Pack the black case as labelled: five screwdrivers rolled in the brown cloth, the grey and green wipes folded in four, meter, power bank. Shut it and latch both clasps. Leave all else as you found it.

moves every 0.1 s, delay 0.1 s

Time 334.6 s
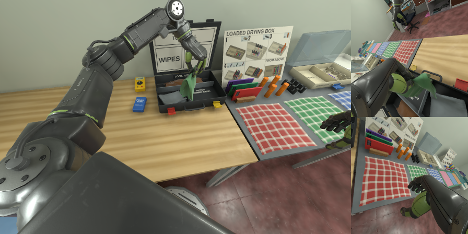C552 R625587298502600503546496589060t515509624i521585625m504584625r487585622l472586609e635552202 L524580370501600500411501545000t513462624i522450626m504449625r487453622l472451609e449552338 E528552

L503501508499486495500
L503501508499486494500
L503501508499486494500
L504501508499486494500
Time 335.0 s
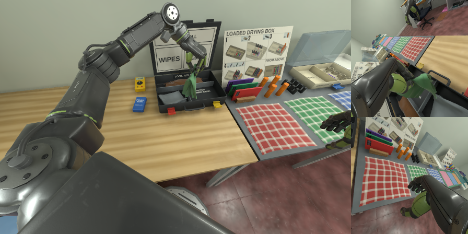C552 R625587298502600503546496589060t515509624i521585625m504584625r487585622l472586609e635552201 L526581374509600499404509526000t513462624i522450626m504449625r487453622l472451609e446554337 E528552

L504500508500485494500
L504501508500485495500
L503502507499486495500
L502503506499486494500
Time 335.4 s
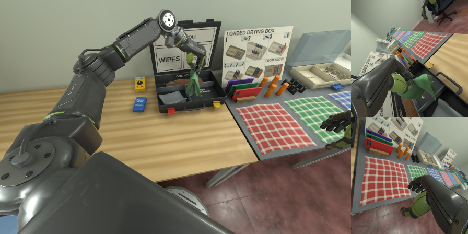C552 R625587298502600503546496589060t515509624i521585625m504584625r487585622l472586609e635552202 L529582378517599501401517504000t513462624i522450626m504449625r487453622l472451609e441556336 E528552

L502504506499487494500e489504497
L502506506499489494500e490502497
L500513505500493494500e490508496
L498520503501497494500e492516496
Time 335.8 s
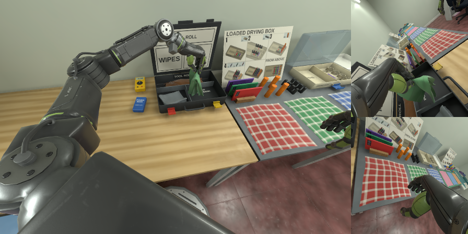C552 R625587298502600503546496589060t515509624i521585625m504584625r487585622l472586609e635552202 L530585381525597504404526486000t513462624i522450626m504449625r487453622l472451609e436558335 E528552

L493521501501499495500e489517494
L488520498501500495500e486515493
L484516497501500496500e483510492
L481514496501500497500
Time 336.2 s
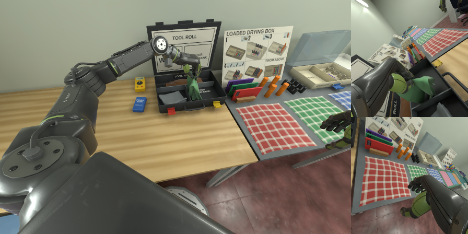C552 R625587298502600503546497589060t515509624i521585625m504584625r487585622l472586609e635552202 L527594381533594505407533485000t513462624i522450626m504449625r487453622l472451609e431565332 E528552

L479511495
L478511495500500498500
L479511496
L479511496500501498500
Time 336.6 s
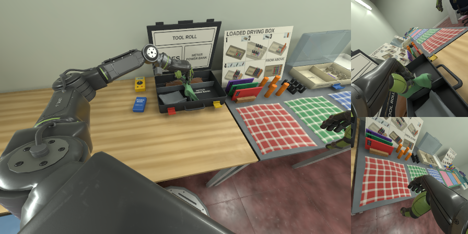C552 R625587298502600503546496589060t515509624i521585625m504584625r487585622l472586609e635552202 L518599379536593506408536485000t513462624i522450626m504449625r487453622l472451609e422568328 E528552

L479511496
L479512496500500498500
L480512496500500498500
L480513495500500498500
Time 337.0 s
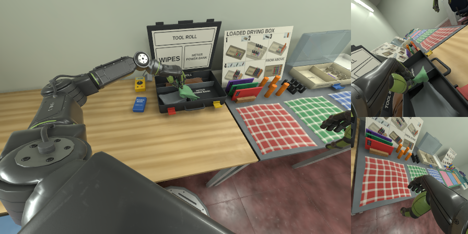C552 R625587298502600503546496589060t515509624i521585625m504584625r487585622l472586609e635552202 L509605378538592506409539486000t513462624i522450626m504449625r487453622l472451609e415570323 E528552

L480512496500500498500
L481510496501500498500
L484507496
L488505497500500499500
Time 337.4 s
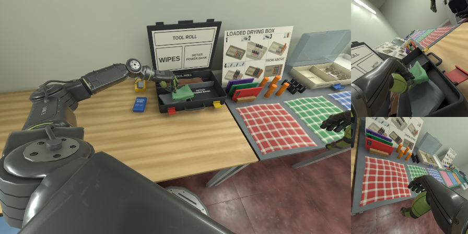C552 R625587298502600503546496589060t515509624i521585625m504584625r487585622l472586609e635552202 L501610376541591507410542486000t513462624i522450626m504449625r487453622l472451609e410571318 E528552

L494502498
L498501499
hold
hold
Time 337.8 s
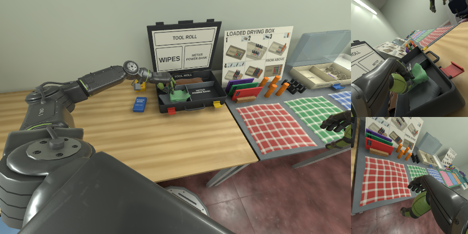C552 R625587298502600503546497589060t515509624i521585625m504584625r487585622l472586609e635552202 L499611376542591507410542486000t513462624i522450626m504449625r487453622l472451609e408571317 E528552

hold
hold
L496500497500500504500
L493501496499500508500
L492502496498500509500
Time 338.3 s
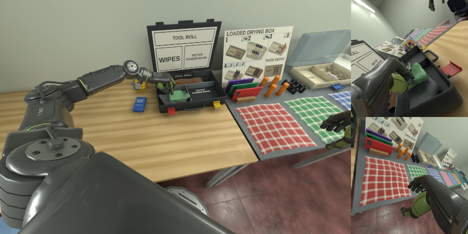C552 R625587298502600503546496589060t515509624i521585625m504584625r487585622l472586609e635552202 L498612375538592506409538486000t513462624i522450626m504449625r487453622l472451609e407571317 E528552

L492503497499500509500
L493503498499500509500
L495502498499500508500
L497501499499500505500
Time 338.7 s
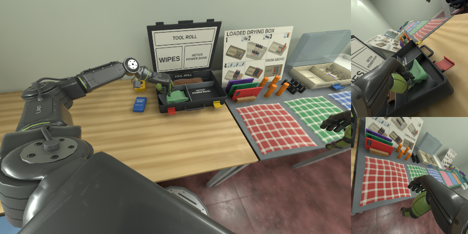C552 R625587298502600503546496589060t515509624i521585625m504584625r487585622l472586609e635552202 L494614374525597504404525485000t513462624i522450626m504449625r487453622l472451609e407568317 E528552

L499500499
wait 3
Lt506464481i497522489m501510494r500498500l500499500
Lt504478491i498509496m501503497r500493500l499494500
Lt502497498i499493500m500494499r500488500l500489500
